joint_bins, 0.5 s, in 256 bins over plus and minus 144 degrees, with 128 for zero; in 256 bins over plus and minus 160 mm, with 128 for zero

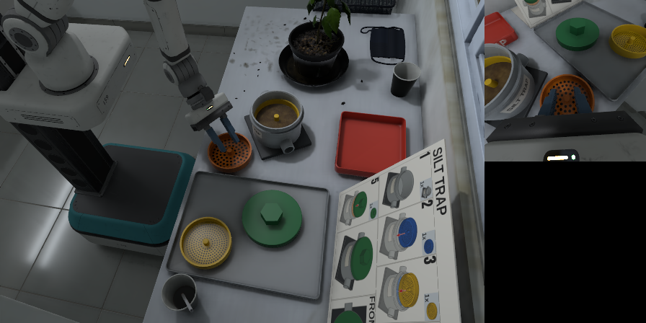R joints 0 43 136 -142 43 -1, 527 -95 52, 55 -42 -72, -60 -80 1, 34. Torso joints 487. Base. Camera 746 -618 819, -19 51 -84, 97 21 -9

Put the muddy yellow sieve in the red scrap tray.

125 117 122 146 114 105 85 128 128 128 128
